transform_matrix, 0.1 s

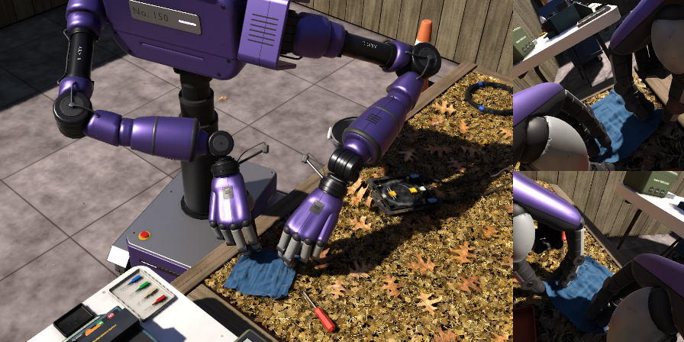R 383 421 589, -12 24 -96, 91 41 -1, 24, tips 26 57 217, 41 107 219, 11 107 219, -17 70 115, -37 69 104. L 375 561 588, 7 -15 -99, -99 12 -9, 25, tips 26 -56 217, 41 -107 219, 11 -107 219, -17 -70 116, -38 -69 104. Camera 1665 1085 2066, -69 -35 -63, -45 89 0
right matrix: -0.395 0.910 -0.125 0.383 0.877 0.414 0.245 0.421 0.274 -0.013 -0.962 0.589; gripper: 0.024; thumb: 0.026 0.057 0.217; index: 0.041 0.107 0.219; middle: 0.011 0.107 0.219; ring: -0.017 0.070 0.115; little: -0.037 0.069 0.104
left matrix: -0.133 -0.988 0.074 0.375 -0.981 0.121 -0.152 0.561 0.141 -0.093 -0.986 0.588; gripper: 0.025; thumb: 0.026 -0.056 0.217; index: 0.041 -0.107 0.219; middle: 0.011 -0.107 0.219; ring: -0.017 -0.070 0.116; little: -0.038 -0.069 0.104

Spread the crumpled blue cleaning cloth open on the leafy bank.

right matrix: -0.389 0.905 -0.173 0.375 0.880 0.421 0.221 0.420 0.272 -0.066 -0.960 0.600; gripper: 0.025; thumb: 0.026 0.056 0.218; index: 0.042 0.107 0.219; ring: -0.018 0.070 0.115; little: -0.037 0.069 0.105
left matrix: -0.118 -0.993 -0.031 0.367 -0.983 0.121 -0.136 0.562 0.139 0.014 -0.990 0.599; middle: 0.011 -0.108 0.219; ring: -0.017 -0.070 0.115; little: -0.037 -0.068 0.104
